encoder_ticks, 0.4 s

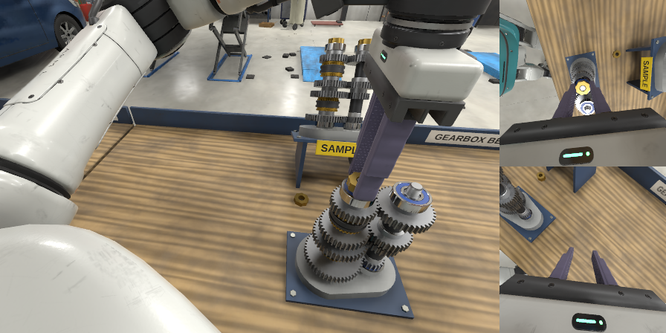R joints 96 42 -86 77 -74 75 -31, 593 -173 145, 19 41 -89, 91 -41 0, 46. L joints 112 27 -82 97 -67 105 -166, 409 91 239, 0 0 -100, 87 50 0, 34. Torso joints 319. Base. Head 40 40. Camera 135 54 457, 58 49 -64, 65 -76 0
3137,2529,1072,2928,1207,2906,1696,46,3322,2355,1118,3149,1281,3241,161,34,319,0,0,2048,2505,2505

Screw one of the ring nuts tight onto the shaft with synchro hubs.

3137,2529,1073,2928,1207,2906,1696,45,3324,2354,1117,3149,1281,3241,165,49,319,0,0,2048,2505,2505
